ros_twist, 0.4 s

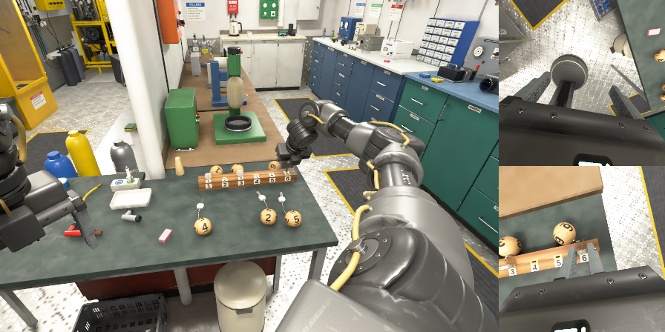R 467 -808 68, 35 -35 -87, -71 -71 0, 21. L 449 -87 286, 0 0 -100, 0 -100 0, 110. Camera 103 -72 588, 49 -68 -55, -81 -59 0

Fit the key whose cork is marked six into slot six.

right_twist: {linear: {x: -0.001, y: 0.002, z: -0.025}, angular: {x: 0.00, y: 0.00, z: 0.00}}
right_gripper: {position: 0.000}
left_twist: {linear: {x: 0.000, y: 0.000, z: 0.000}, angular: {x: 0.00, y: 0.00, z: 0.00}}
left_gripper: {position: 0.110}
